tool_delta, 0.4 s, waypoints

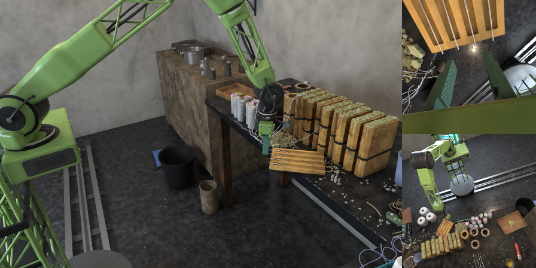R 204 627 960, 0 100 0, -31 0 -95, 46. Base. Camera 1524, -4 49 87, 100 8 0

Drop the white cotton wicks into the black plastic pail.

R507500539500500500501
